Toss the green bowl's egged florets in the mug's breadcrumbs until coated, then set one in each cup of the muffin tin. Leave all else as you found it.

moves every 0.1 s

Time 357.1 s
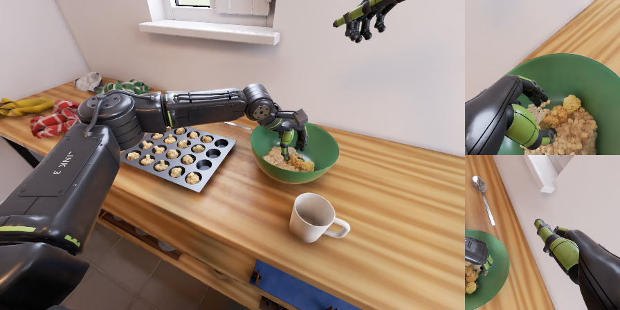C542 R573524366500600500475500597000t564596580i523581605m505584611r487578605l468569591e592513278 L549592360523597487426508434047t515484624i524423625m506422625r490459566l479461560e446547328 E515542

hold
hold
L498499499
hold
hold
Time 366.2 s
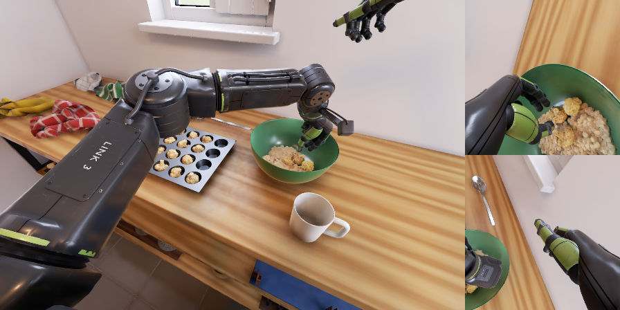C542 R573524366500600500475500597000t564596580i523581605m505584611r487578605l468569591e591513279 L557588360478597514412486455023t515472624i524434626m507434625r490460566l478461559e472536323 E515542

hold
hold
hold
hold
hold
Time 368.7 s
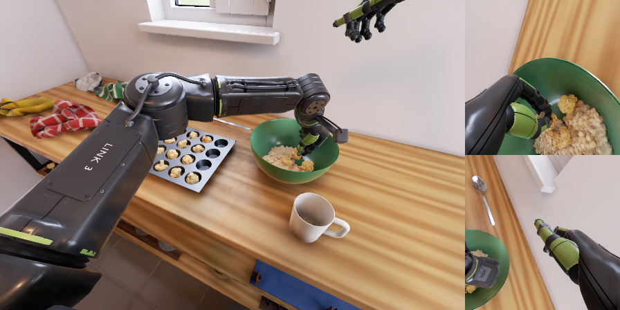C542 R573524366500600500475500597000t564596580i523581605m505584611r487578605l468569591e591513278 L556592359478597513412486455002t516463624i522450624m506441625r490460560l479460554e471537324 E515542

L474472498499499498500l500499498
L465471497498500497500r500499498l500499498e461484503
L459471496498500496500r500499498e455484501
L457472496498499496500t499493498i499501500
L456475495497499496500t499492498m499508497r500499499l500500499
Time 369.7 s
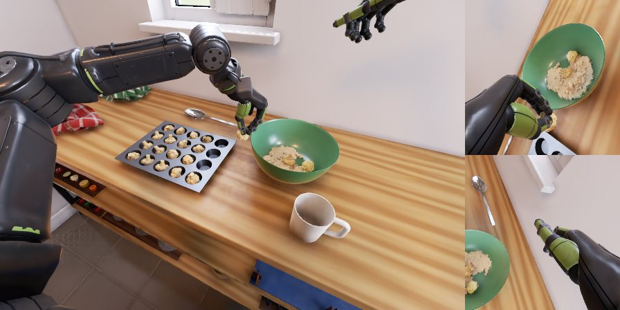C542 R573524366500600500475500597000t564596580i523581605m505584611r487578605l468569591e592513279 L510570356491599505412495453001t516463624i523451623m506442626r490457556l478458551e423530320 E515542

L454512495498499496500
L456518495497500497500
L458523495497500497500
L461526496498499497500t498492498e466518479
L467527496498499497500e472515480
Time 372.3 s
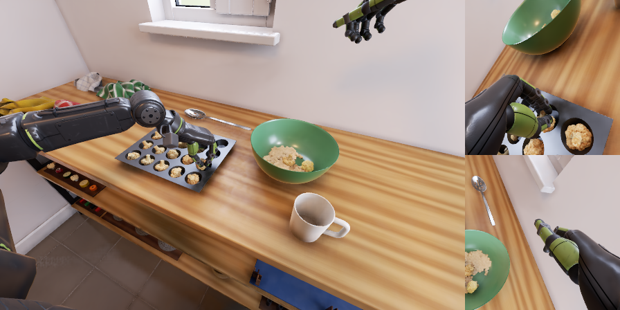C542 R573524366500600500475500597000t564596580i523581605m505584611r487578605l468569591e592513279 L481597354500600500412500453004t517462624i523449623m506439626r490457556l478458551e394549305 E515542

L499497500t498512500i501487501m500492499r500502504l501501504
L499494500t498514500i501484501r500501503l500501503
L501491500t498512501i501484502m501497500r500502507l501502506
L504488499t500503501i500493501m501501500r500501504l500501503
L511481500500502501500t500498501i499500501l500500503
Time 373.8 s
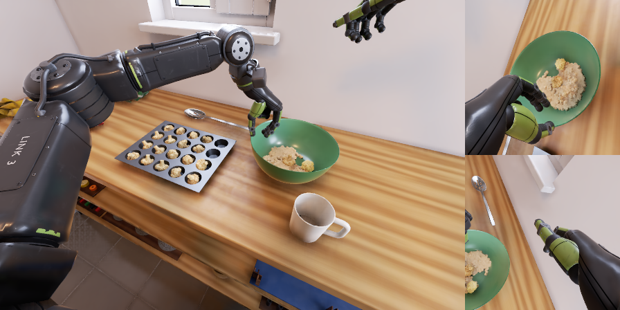C542 R573524366500600500475500597000t564596580i523581605m505584611r487578605l468569591e592513278 L524574358484599495405483472024t515473625i523434625m507434625r490460566l478461559e438532324 E515542

L546513504499506504500
L545517504499505504500
L542517504499505504500
L534518503499505503500
L524517502500503502500
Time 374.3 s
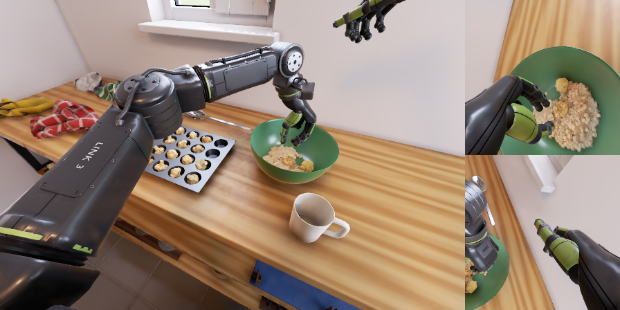C542 R573525366500600500475500597000t564596580i523581605m505584611r487578605l468569591e591513278 L545583360476597493405475482024t515473625i523434625m507434625r490460566l478461559e467538325 E515542

L512513501500502501500
L504509499
L500504499
hold
hold
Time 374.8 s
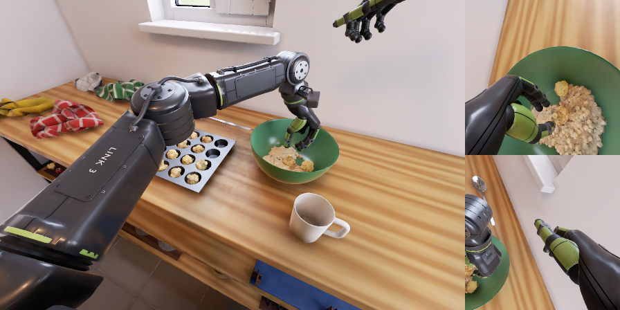C542 R573524366500600500475500597000t564596580i523581605m505584611r487578605l468569591e592513278 L548587361475597493405474484024t515473625i523434625m507434625r490460566l478461559e473541324 E515542

hold
hold
L498499499
L497499499
hold
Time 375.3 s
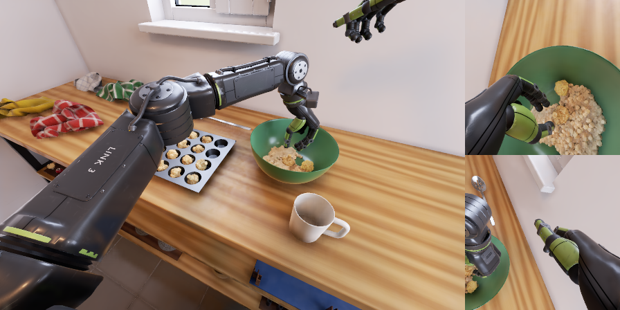C542 R573524366500600500475500597000t564596580i523581605m505584611r487578605l468569591e591513278 L548587361475597493405474484024t515473625i523434625m507434625r490460566l478461559e472541324 E515542

hold
hold
hold
L499507496e498499500
L499515493e497503502
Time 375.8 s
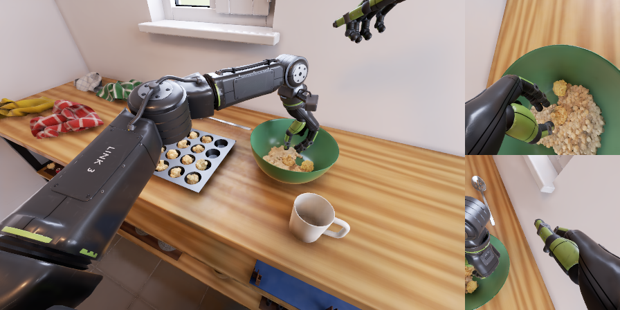C542 R573525366500600500475500597000t564596580i523581605m505584611r487578605l468569591e591513278 L548590360475597494405474484024t515473625i523434625m507434625r490460566l478461559e472540324 E515542

L496518494501500501500
L495517497t500494500i500505500m500505500
L496512498
L497506498t500494500i500505500m500505500
L497503499t500494500i500505500m500505500
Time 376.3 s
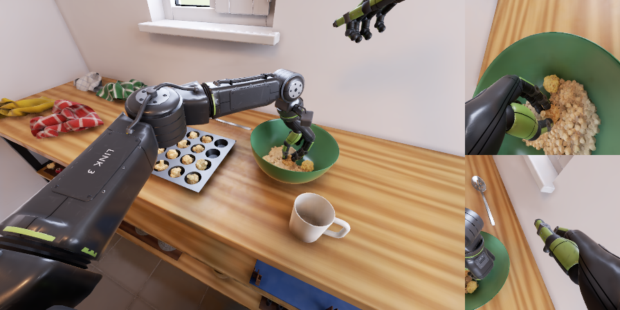C542 R573524366500600500475500597000t564596580i523581605m505584611r487578605l468569591e591513278 L547596359474596494405474483014t515467625i523439625m507439625r490460566l478461559e469543325 E515542

Lt500495500i500505500m500505500
Lt500494500i500505500m500505500
Lt500496498i500501499m500501499
Lt501491497i499502499m499502498r500500499l501500499
Lt501487495i499504498m499504497r500500497l501500497
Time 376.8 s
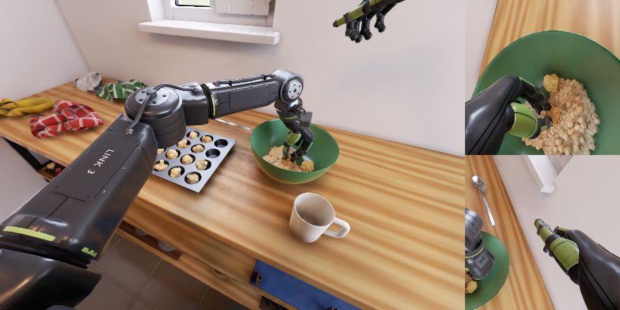C542 R573524366500600500475500597000t564596580i523581605m505584611r487578605l468569591e591513278 L546597359474596494405474483008t515464625i524441626m506441625r490460565l479461559e468544325 E515542

Li499506498m499506498
L499498499i499507498m500506498r500500497
L499496499r500500497l500500498
L499493499l501499498
L499490499r500500497l501499498
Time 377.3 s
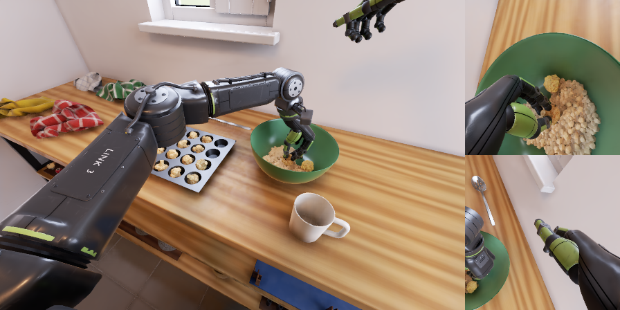C542 R573524366500600500475500597000t564596580i523581605m505584611r487578605l468569591e591513278 L546595359474596494405474483007t515463624i524442626m506441625r491460561l479460555e468543325 E515542

L498486499r500500497l500499498
L493478500500499499500
L487471501500498498500r499499497l500500498
L478465502501496497500
L469462504502495496500l500499498e466481501
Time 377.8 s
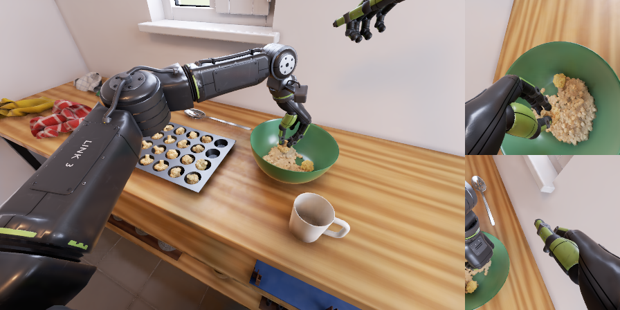C542 R573524366500600500475500597000t564596580i523581605m505584611r487578605l468569591e591513278 L539581360478597495405477479007t515463624i524442626m506441625r490459557l479459552e462537326 E515542

L464464504502495496500e462482499
L461466504501495496500r500498499e461486497
L459474505501495495500e458492496
L456481506501494495500
L453491506501494496500
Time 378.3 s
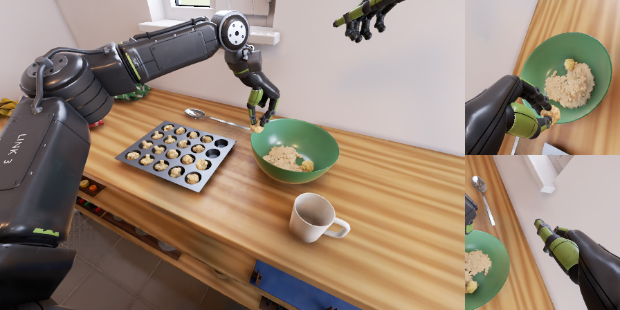C542 R573524366500600500475500597000t564596580i523581605m505584611r487578605l468569591e592513278 L517567363487599496406487468007t515463624i524442626m506441625r490457556l478458551e438531324 E515542

L451499506502495496500
L453508505502495496500
L457516505501495496500e459513487
L462526504501495496500
L466533503502495496500
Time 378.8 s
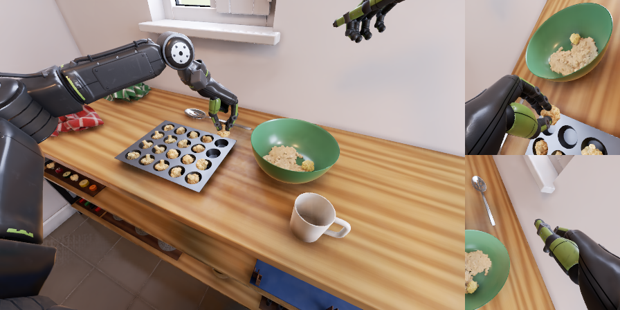C542 R573524366500600500475500597000t564596580i523581605m505584611r487578605l468569591e592513279 L494576367496600499409496459007t515463624i524442626m506441625r490457556l478458551e414537318 E515542

L473535502502495496500
L480531502501496497500
L488522501
L494514500
hold
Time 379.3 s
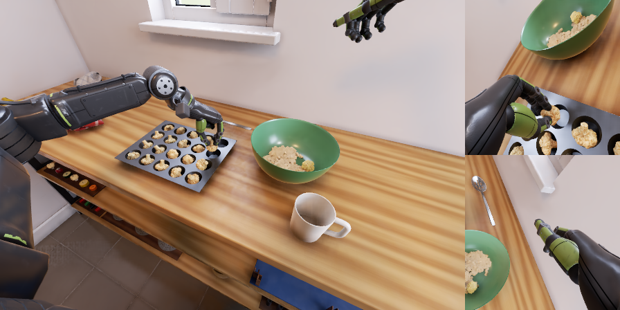C542 R573524366500600500475500597000t564596580i523581605m505584611r487578605l468569591e592513279 L486589368499600500411499455007t515463624i524442626m506441625r490457556l478458551e404546313 E515542

hold
L501498498
hold
L501500499
L501507499500500499500
L502515498t502490497i498507497m500506497
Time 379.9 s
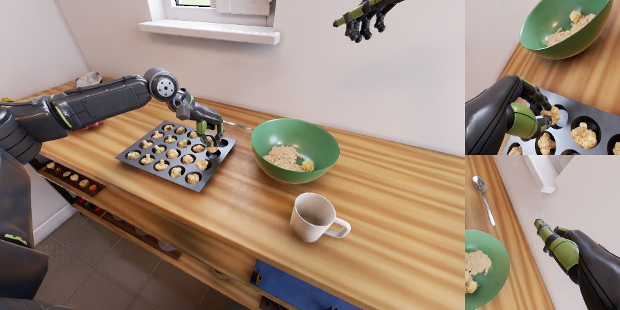C542 R573524366500600500475500597000t564596580i523581605m505584611r487578605l468569591e592513279 L486590368500600500411500455007t515463624i524442626m506441625r490457556l478458551e404547313 E515542

L501516497e498503499
L501513498t502492498i499505498m500505498
L500507499t500497500i500502500m500501500
L500503499t500501499i501499500m500499500
L500499499t500502499i500496500m500496500
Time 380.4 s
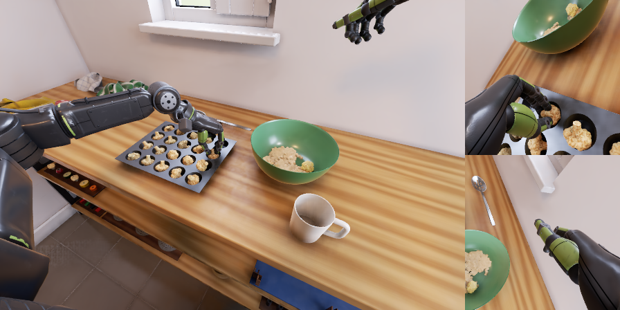C542 R573525366500600500475500597000t564596580i523581605m505584611r487578605l468569591e592513279 L486598368500600500411500455008t515465625i524442626m507441625r490457556l478458551e404549313 E515542

Lt500504499i500494500m500494500
L501496499t500508500i500492500m500492500r500500503l500502504
L501493499t500506500m500495500r500501504l500501503
L501490499i500497500m500498500r500502507l501502506
L503487498501499499500t500506500i500495500m500496500r500501504
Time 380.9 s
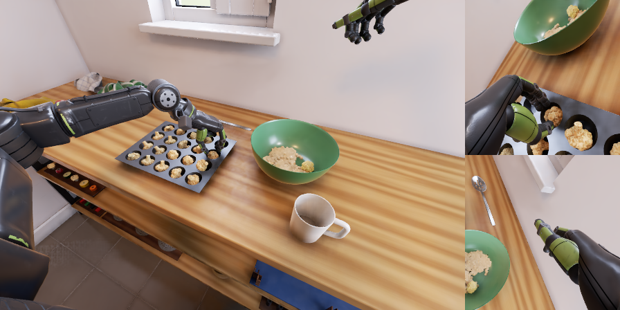C542 R573525366500600500475500597000t564596580i523581605m505584611r487578605l468569591e592513278 L486596368500600500411500455024t515472624i524433625m507434625r490458560l478460555e404548313 E515542

L510480497t500511500i500490500m500490500r500499503l500500503
L517473495500498498500r500500502l500500502
L526468493500497497500r500500502l500500502
L532467491501496496500
L536469490501496496500r500501501e518483508
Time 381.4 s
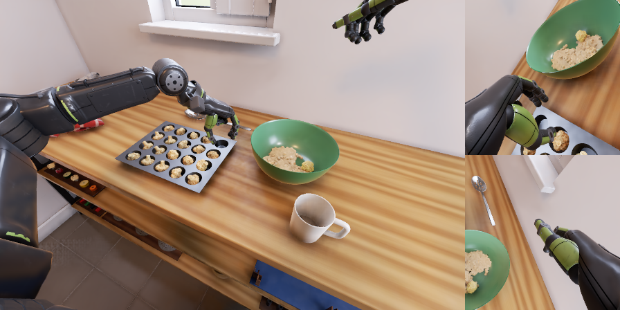C542 R573525366500600500475500597000t564596580i523581605m505584611r487578605l468569591e592513278 L497582365505600501413505450044t515483624i524423625m507424625r490459565l478461559e409543315 E515542

L538472489501495495500r500501501e520482508
L540480489501495495500
L542489489501496495500r500500501
L544500488501496495500
L545508488501496495500e529497511
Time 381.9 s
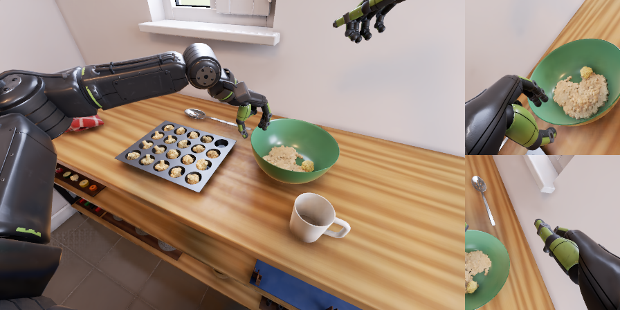C542 R573524366500600500475500597000t564596580i523581605m505584611r487578605l468569591e592513279 L518572360513599503418513444045t515483624i524423625m507424625r490460566l479461559e421536321 E515542

L544514488500496495500e532500511
L543518488501496495500e531503510
L543521488501495495500
L542521488501496495500
L536521490501496496500
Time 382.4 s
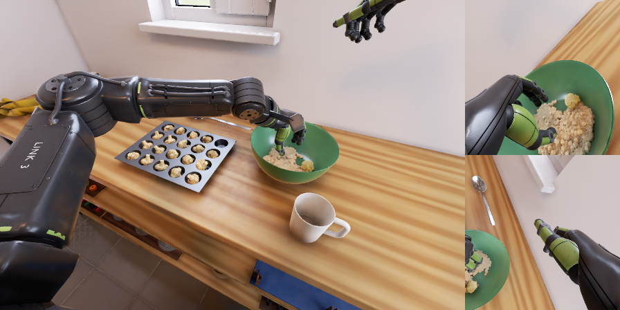C542 R573524366500600500475500597000t564596580i523581605m505584611r487578605l468569591e592513279 L545583353523597506425521437045t515483624i524423625m507424625r490459566l479461559e439539326 E515542

L527519493500497497500
L517515495500498498500
L508509497
L503504498
hold
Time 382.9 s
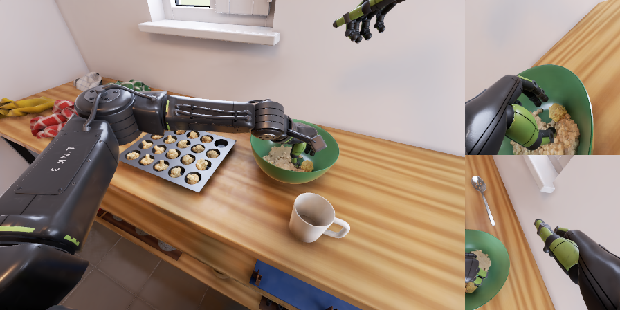C542 R573524366500600500475500597000t564596580i523581605m505584611r487578605l468569591e591513278 L554591351525597506428523435045t515483624i524423625m507424625r490459566l479461559e447544328 E515542

hold
hold
hold
L505507499
L511516499
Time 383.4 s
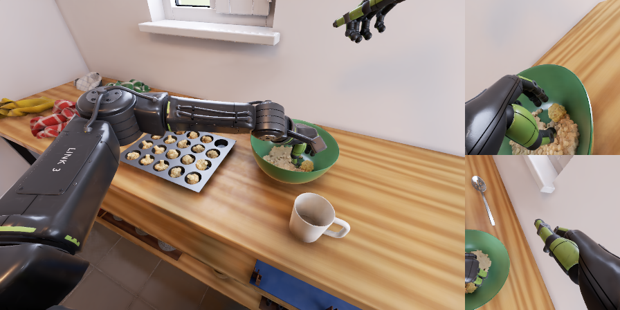C542 R573524366500600500475500597000t564596580i523581605m505584611r487578605l468569591e592513279 L555592352525597506428523435045t515483624i524423625m507424625r490459566l479461559e448545328 E515542

L511519499e512510501
L507517499t500495501i500505500m500505500e508507500
Re499501501 L503511500e504507500
L500506500i500505500m500505500e503507501
Re501499500 L500501500t500495500i500505500m500505500e501502500
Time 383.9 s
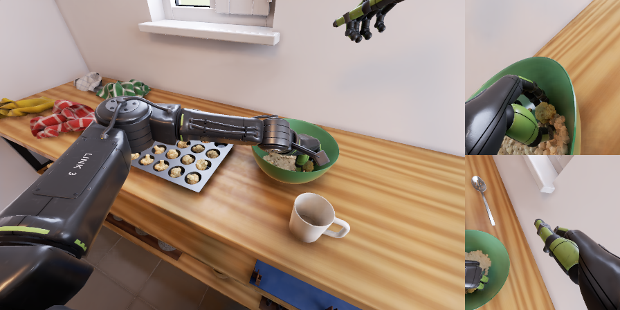C542 R573525366500600500475500597000t564596580i523581605m505584611r487578605l468569591e592513278 L558601352525597506428523435036t515479625i524428625m507428625r490459566l479461559e452550328 E515542

L500503499500501500500t500494500i500505500m500505500
Li500505500m500505500
L499498500t500495500i500505500m500499500
Lt500499500i500505500
L499499499i500505500
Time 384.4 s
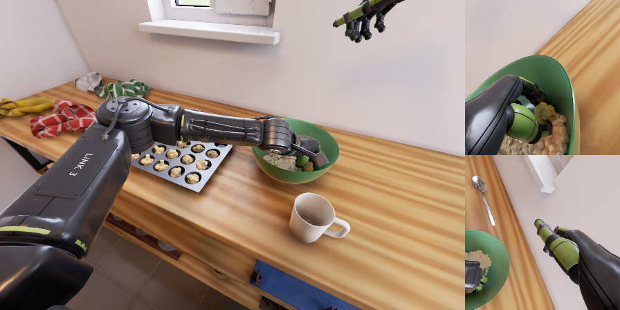C542 R573524366500600500475500597000t564596580i523581605m505584611r487578605l468569591e591513279 L559601352525597506427523435025t515473625i524434626m507432625r490459566l479461559e452549328 E515542

Lt501495498i499502499m500504499
Lt501490498i499503499m500507499r500500498l500500498
Lt501489498i499503499r500500497l501500497
Li499504499
L500499499t501491498r500500497l501499498
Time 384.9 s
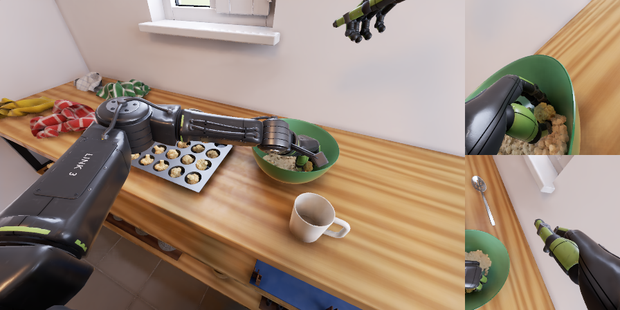C542 R573524366500600500475500597000t564596580i523581605m505584611r487578605l468569591e592513279 L558601352525597506427523435022t515471625i524435626m507433626r490460563l479461557e452549328 E515542

L500498499t501491498i499505499r500500497l500500498
L500496499m500505499l500500498
L500493499r500500497l500500498
L499486499
L499479499t501492498r500499497l500499498
